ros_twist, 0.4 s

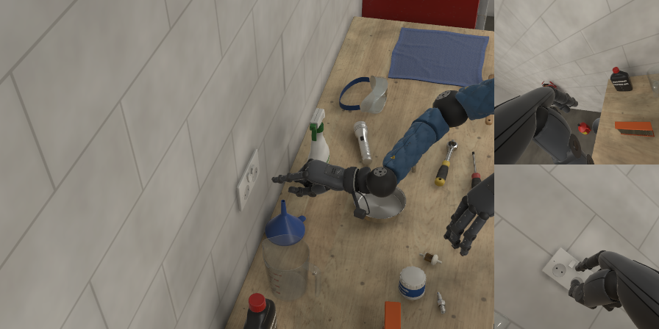R 579 -513 281, 50 -50 -71, 50 -50 71, 0, tips 27 59 113, 29 106 123, 6 40 65, -13 38 60. L 429 -50 515, 0 0 -100, -100 0 0, 96, tips 17 13 122, 29 -106 123, 6 -107 125, -18 -107 121. Camera 1152 614 1579, -27 -67 -69, -89 44 -8

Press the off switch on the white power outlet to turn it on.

right_twist: {linear: {x: 0.076, y: -0.061, z: -0.021}, angular: {x: 0.00, y: 0.00, z: 0.00}}
right_gripper: {position: 0.000}
right_thumb: {thumb_x: 0.000, thumb_y: 0.000, thumb_z: 0.000}
right_index: {index_x: 0.000, index_y: 0.000, index_z: 0.000}
right_middle: {middle_x: 0.000, middle_y: 0.000, middle_z: 0.000}
right_ring: {ring_x: 0.000, ring_y: 0.000, ring_z: 0.000}
left_twist: {linear: {x: 0.001, y: 0.000, z: 0.000}, angular: {x: 0.00, y: 0.00, z: 0.00}}
left_gripper: {position: 0.096}
left_thumb: {thumb_x: 0.000, thumb_y: 0.000, thumb_z: 0.000}
left_index: {index_x: 0.000, index_y: 0.000, index_z: 0.000}
left_middle: {middle_x: 0.000, middle_y: 0.000, middle_z: 0.000}
left_ring: {ring_x: 0.000, ring_y: 0.000, ring_z: 0.000}
